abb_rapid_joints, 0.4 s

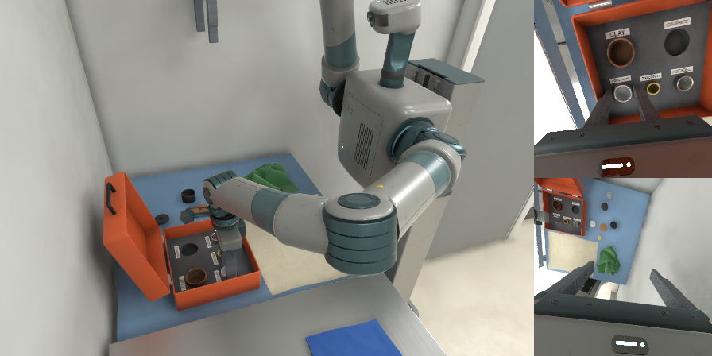R joints 166 -17 146 82 22 95 146, 503 -278 514, 0 0 -100, 9 -100 0, 128. L joints 105 37 -114 110 -84 72 -110, 567 185 39, 0 0 -100, 0 -100 0, 49. Torso joints 656. Base. Camera 673 789 749, -26 -78 -57, -95 31 2
T_ROB_R: MoveAbsJ [165.6,-17.3,146.4,81.7,22.4,94.6,146.3], vmax, fine, tool0;
T_ROB_R: g_MoveTo 128.0;
T_ROB_L: MoveAbsJ [104.6,37.3,-113.7,110.3,-84.1,72.2,-110.2], vmax, fine, tool0;
T_ROB_L: g_MoveTo 49.0;
Set_torso [655.5];
Set_base [0.0,0.0,0.0];

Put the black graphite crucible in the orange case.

T_ROB_L: MoveAbsJ [104.8,37.3,-113.5,110.2,-83.6,72.5,-110.5], vmax, fine, tool0;
T_ROB_L: g_MoveTo 47.2;
Set_base [0.1,0.0,0.0];
